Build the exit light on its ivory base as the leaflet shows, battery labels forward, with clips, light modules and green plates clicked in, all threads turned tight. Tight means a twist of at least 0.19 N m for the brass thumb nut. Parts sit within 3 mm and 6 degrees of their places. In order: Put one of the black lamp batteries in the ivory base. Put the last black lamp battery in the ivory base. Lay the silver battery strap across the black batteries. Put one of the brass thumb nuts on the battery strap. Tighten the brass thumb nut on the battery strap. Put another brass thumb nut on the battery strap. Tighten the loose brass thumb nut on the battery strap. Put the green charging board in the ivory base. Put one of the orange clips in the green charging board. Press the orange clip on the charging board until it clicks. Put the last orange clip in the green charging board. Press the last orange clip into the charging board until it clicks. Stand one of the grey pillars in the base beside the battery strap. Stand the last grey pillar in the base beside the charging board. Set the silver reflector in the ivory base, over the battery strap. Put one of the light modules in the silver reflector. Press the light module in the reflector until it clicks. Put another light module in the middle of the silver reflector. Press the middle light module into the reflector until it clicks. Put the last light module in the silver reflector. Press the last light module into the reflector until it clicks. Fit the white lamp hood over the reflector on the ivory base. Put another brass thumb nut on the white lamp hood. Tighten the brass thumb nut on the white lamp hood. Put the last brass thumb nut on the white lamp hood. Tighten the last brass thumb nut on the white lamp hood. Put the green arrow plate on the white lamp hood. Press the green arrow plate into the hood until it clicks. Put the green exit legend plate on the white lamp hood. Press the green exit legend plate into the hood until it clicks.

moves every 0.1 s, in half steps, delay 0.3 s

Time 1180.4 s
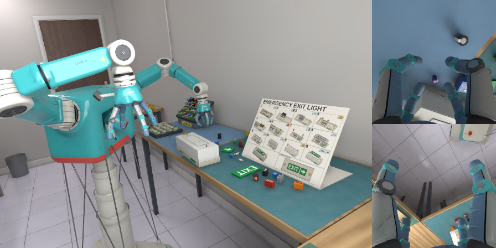C514 R458541428500600500577500564126t500427623i572500623m500572623r428500623e393504399 L523592616506600496596495528051t500532623i532500623m500468623r468500623e467503654

L531514527502426499500
L532516529502428499500
L532516529501432497500e515524490
L528512524501450497500
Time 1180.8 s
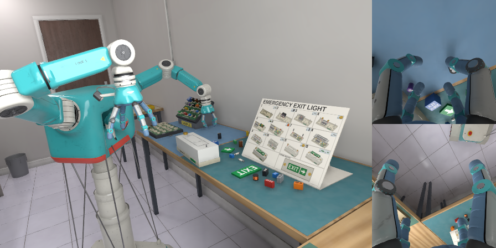C514 R458541428500600500577500564126t500427623i572500623m500572623r428500623e393505399 L530596622508600500566495575051t500532623i532500623m500468623r468500623e470506653

L520508519500468500500
L509502509500484500500
hold
L498496501
